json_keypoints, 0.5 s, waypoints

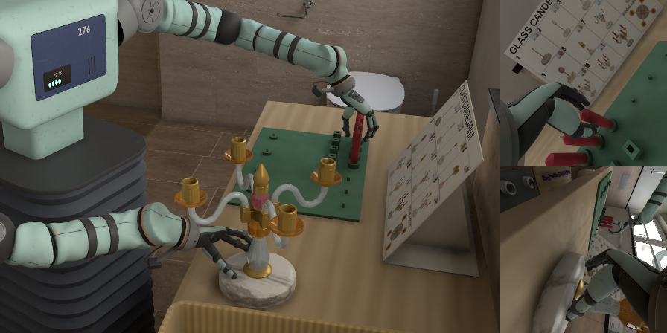R 469 36 37, 80 14 -59, -12 99 8, 78, tips 3 -6 103, 14 87 105, 3 84 106. L 459 577 101, 0 0 -100, -98 -18 0, 34, tips 13 -16 105, 20 -63 105, 5 -63 105. Base. Camera 1036 -834 818, -47 74 -48, 84 55 2
{"right": {"points": [372.9, 18.8, 107.2, 474.5, -12.9, 33.0, 462.8, 84.6, 40.7], "thumb": [3.1, -5.5, 103.5], "index": [13.6, 87.2, 104.5], "middle": [2.9, 83.9, 105.6]}, "left": {"points": [459.5, 577.4, 221.5, 432.1, 572.3, 101.6, 485.8, 581.8, 101.3], "thumb": [12.6, -15.7, 104.6], "index": [20.1, -62.8, 105.4], "middle": [5.2, -62.8, 105.5]}, "base": [0.0, 0.0, 0.000]}

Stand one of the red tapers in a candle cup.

{"right": {"points": [374.0, 18.8, 101.6, 474.5, -13.1, 27.3, 464.5, 80.8, 33.7], "thumb": [12.9, -3.4, 105.3], "index": [18.0, 82.9, 106.1], "middle": [3.1, 84.1, 105.6]}, "left": {"points": [458.4, 576.9, 205.5, 434.3, 572.6, 85.4, 483.6, 581.4, 85.6], "thumb": [12.6, -19.7, 104.6], "index": [20.1, -59.8, 105.4], "middle": [5.2, -59.8, 105.5]}, "base": [-0.2, 0.1, 0.000]}
